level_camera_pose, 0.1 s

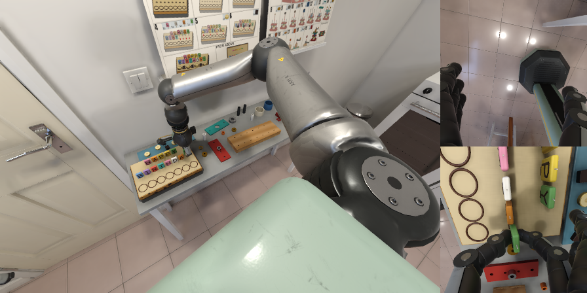R -152 574 442, -3 100 6, -51 -6 86, 1, tips 0 -9 144, 23 78 145, 0 9 146, -23 86 142. L -480 401 -48, 0 100 0, 80 0 61, 126, tips 0 76 145, 23 -74 147, 0 -74 147, -23 -74 147. Base. Head -37 51. Camera 661, 0 77 63, 100 0 0
R462643360497600506449494586001t500500500i500500500m500500500r500500500 L380600238500600500580500561126t500500500i500500500m500500500r500500500 B500500500 E500500

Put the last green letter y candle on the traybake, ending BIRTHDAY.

R462644360497600506449493586000t500525485m500461472r500503498
